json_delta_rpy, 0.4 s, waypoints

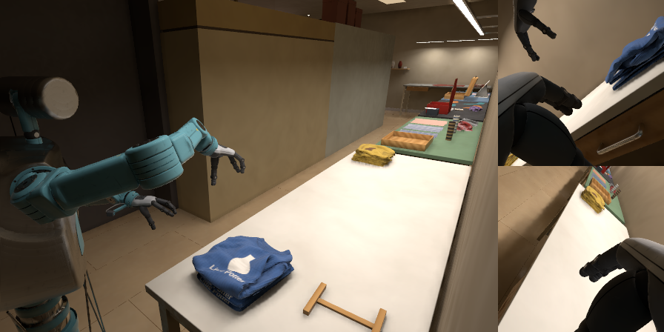R 610 -220 1042, 14 1 -99, 99 5 14, 96, tips 15 -12 123, 21 101 126, 4 106 125. L 429 -25 841, 39 -49 -78, -49 60 -63, 96, tips 15 12 123, 21 -104 125, 5 -107 125. Base. Camera 102 -1007 1413, 57 75 -34, 79 -61 -1

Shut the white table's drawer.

{"right": {"position": {"x": 0.1, "y": 0.1, "z": 0.0}, "thumb": {"thumb_x": 0.8, "thumb_y": 0.0, "thumb_z": 0.7}, "index": {"index_x": 0.0, "index_y": 4.6, "index_z": -1.5}, "middle": {"middle_x": 0.3, "middle_y": -0.5, "middle_z": 0.3}}, "left": {"position": {"x": -4.1, "y": 19.7, "z": 20.5}, "rotation": {"roll": 3.2, "pitch": 1.7, "yaw": 2.4}, "grip": 0.99, "thumb": {"thumb_x": 0.2, "thumb_y": 0.2, "thumb_z": 0.7}, "index": {"index_x": 0.4, "index_y": -2.5, "index_z": -1.5}, "middle": {"middle_x": 0.0, "middle_y": 0.2, "middle_z": -0.2}}, "base": {"forward": 0.1, "left": -0.2, "turn_left": 0.0}}
